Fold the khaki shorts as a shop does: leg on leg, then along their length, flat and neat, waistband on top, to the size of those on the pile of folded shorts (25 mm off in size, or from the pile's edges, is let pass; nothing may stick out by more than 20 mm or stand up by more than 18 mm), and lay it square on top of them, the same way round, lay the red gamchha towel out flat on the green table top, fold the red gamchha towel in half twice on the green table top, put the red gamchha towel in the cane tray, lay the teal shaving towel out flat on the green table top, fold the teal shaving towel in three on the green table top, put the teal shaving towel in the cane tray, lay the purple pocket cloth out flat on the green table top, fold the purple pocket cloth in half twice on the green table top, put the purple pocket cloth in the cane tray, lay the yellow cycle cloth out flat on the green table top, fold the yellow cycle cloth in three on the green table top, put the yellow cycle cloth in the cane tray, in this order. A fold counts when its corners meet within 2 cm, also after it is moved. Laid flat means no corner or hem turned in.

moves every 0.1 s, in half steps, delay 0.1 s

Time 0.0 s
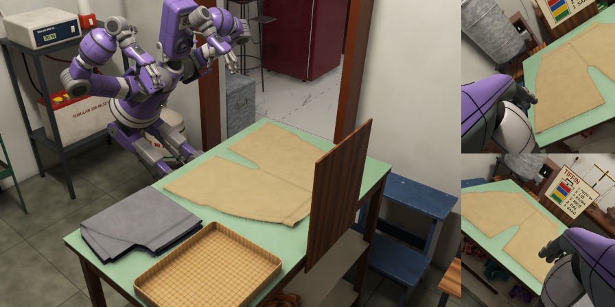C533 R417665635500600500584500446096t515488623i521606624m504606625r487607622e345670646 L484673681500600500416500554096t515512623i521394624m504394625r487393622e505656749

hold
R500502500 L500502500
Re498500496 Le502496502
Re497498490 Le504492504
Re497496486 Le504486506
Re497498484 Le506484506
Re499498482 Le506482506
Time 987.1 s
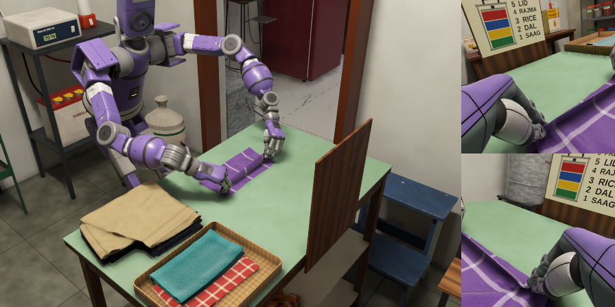C533 R488733562534588533591478464000t512547624i522549625m501552627r487547621e389700595 L528733608472588462453521585000t515453623i522446627m503453626r488453622e498659700

hold
hold
hold
R500502498504500506500 L502500498504500506500
R502500498509500512500 L502500498509500512500
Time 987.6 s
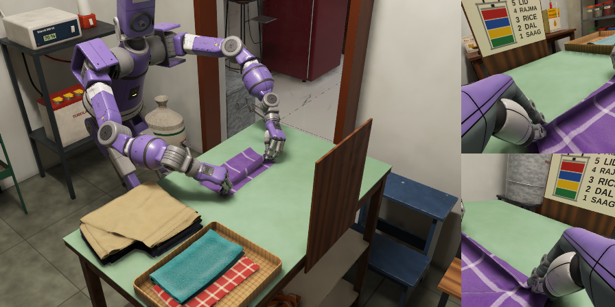C533 R488733561533588534591479464000t512547624i522549625m501552627r487547621e390700595 L529733608471588463452520586000t515453623i522446627m503453626r488453622e498660700

R506498496515500517500 L504498496513502515500
R506498494517500521500 L506498496517502521500
R504500496515500519500 L506500498517500519500
R502500498511500515500 L504502500513498513500
L500500500506500508500
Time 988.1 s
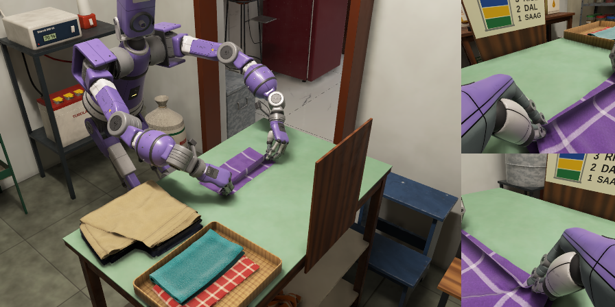C533 R489733561520587545593498462000t512547624i522550625m501552627r487547621e401689596 L529733607458587474451502587000t515453623i522446627m503452626r488453622e494663692

L500500500
hold
hold
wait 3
L502498500
hold
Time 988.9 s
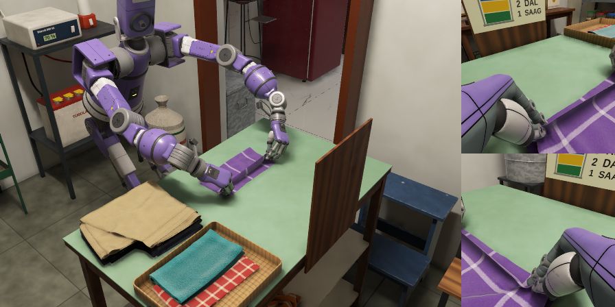C533 R489733561519587545593499462000t512547624i522550625m501552627r487547621e402688596 L529733607457587476451500587000t515453623i522446627m503452626r488453622e494664691

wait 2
Rt507531483i497479489r500501500 Lt505471484i496524489m502511494
Rt505518491i498489495m504494495r499506501 Lt503483491i498514494m502503496r499494501
R502500498t503495499i500507500m502506498r500514501 L500500498t501506499i498497498m500490499r499487501
Rt503483501i500517501m501513499r499519501 Lt500521501i499487499m499479501r500483500
R502498500502500500500t503476502i501518500m502513499r501513500 Lt500524502i499485499m499483500
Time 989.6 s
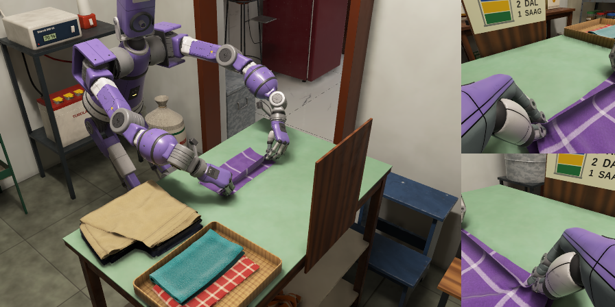C533 R489733561519587545593499462000t512547622i521553626m503557626r487556622e403688596 L529733607457587476451500587000t515454622i523443626m504446626r487445623e494665690

Rt503477501i499516499m502512499r501509499 Lt500521502i499487499m500488499r501492499
Rt500490500i499506499m501505500r501505499 Lt500508501i499495500m500497499r500494500
Rt500498500i499501500m500501500 Lt500501500r500496500
Ri500498500 Le504506506
L502500500i500501500
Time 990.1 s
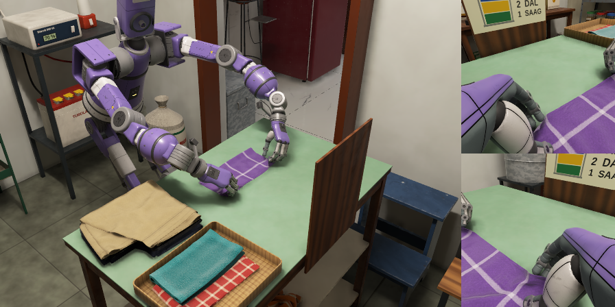C533 R489733561519587546593499462030t515524624i521570625m504569625r488569621e403687596 L529733607457587476451500587030t515476625i521431626m504431626r487432622e494665691

hold
R502500498
L500500498
R502498498 L502500498
Le502510504
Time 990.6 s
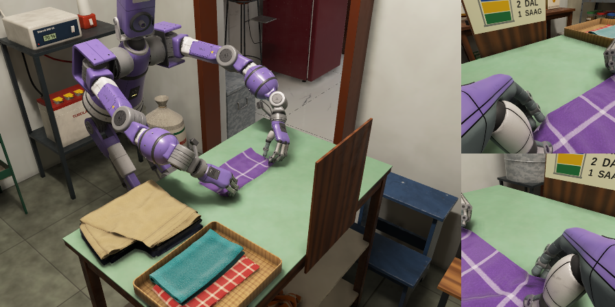C533 R489733560519587546593499462029t515525624i521568625m504568625r488569621e404686596 L530733607457587476451500587029t515475624i521431625m504431626r487431622e494666691

R502498500 L502498498
R502500500
hold
R502500498 L502500500
hold
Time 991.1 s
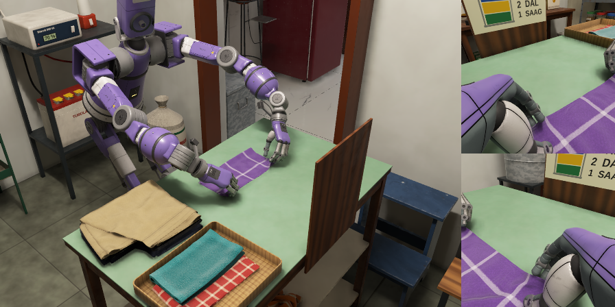C533 R489733560519587546593499462029t515525624i521568625m504568625r488569621e405685597 L530732606457587476451500587029t515475624i521431625m504431626r487431622e494667691

hold
hold
hold
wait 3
Re504510508
hold
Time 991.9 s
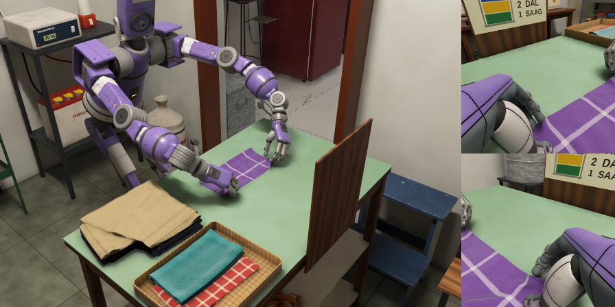C533 R490732560519587546593499462029t515525624i521568625m504568625r488569621e406685597 L530732606457587476451500587029t515475624i521431625m504431626r487431622e494668691

Re511508513
hold
Re511506511
hold
Re513502511
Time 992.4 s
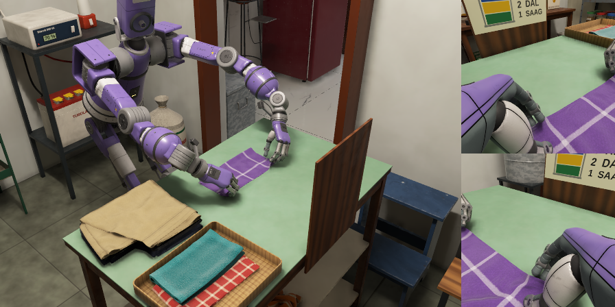C533 R490733560519587546593499462029t515525624i521568625m504568625r488569621e408687600 L530733606457587476451500587029t515475624i521431625m504431626r487431622e494668691

hold
Re511498511
R498500498 L502502500
R496498494 L506500504
R493500486 L511500509e503512510
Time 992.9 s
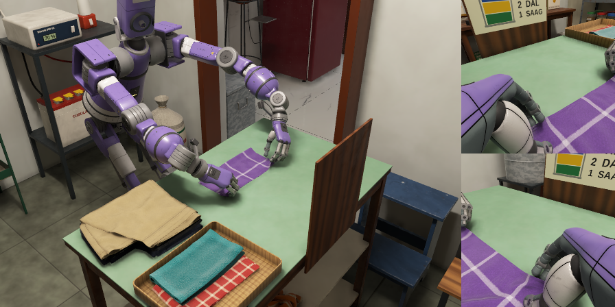C533 R489733560519587546593500462029t515525624i521568625m504568625r488569621e410686601 L531733607457587476451500587029t515475624i521431625m504431626r487431622e494668691

R489498481e497444478 L517498513
R485496479498500500500e493454480 L521498519
R483496479498500498500e488492493 L521498521500500498500
R481498477496500498500e487498491 L521496521498500496500
R483496479496500496500e489492487 L519496519496500496500
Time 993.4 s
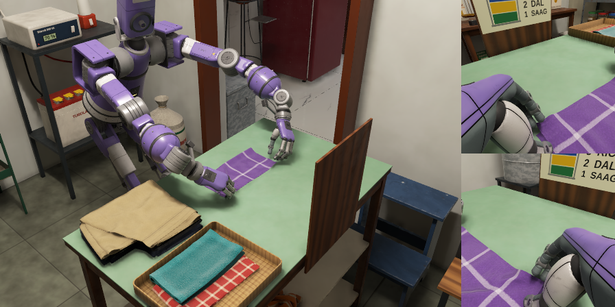C533 R485732554520587545593498462029t515525624i521568625m504568625r488569621e408679597 L536732611458587475451501587029t515475624i521431625m504431626r487431622e495670693

R485492479496500494500e490502493 L517492519496500494500e514494529
R485488483496500494500e492540504 L513488519496500494500
R485482489496500494500e493566516 L509480517494500494500
R486476497496500494500e493566520 L501474516494500494500
R486472501496500494500e493552518 L497470514494500492500
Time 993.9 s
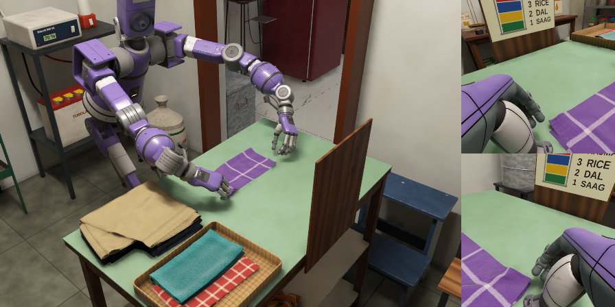C533 R482728551524588541592492462029t515525624i521568625m504568625r488569621e406689598 L539728615462588471451508587029t515475624i521431625m504431626r487431622e499666702

R488472505496500494500e495540516 L493470512
R490474507496500494500e495532514 L490474509496500496500
R488476509496500494500e497530514 L490476509496500496500
R489474511496500496500 L490476509496500494500
R489476511498500496500 L489476511
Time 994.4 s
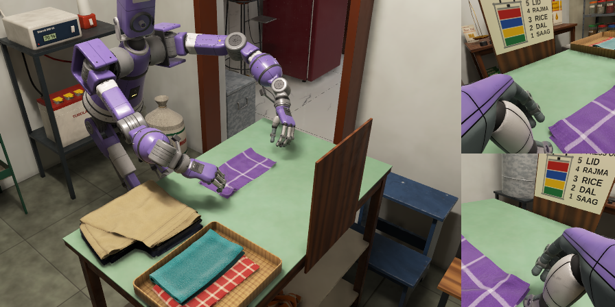C533 R479721552529588537592486463029t515525624i521568625m504568625r488569621e405698603 L537721618467588467452514587029t515475624i521431625m504431626r487431622e502658711

R489478511498500496500 L487476511498500496500
R490484509498498496500 L490482509498500496500
R492488506 L492488506498500498500
hold
hold
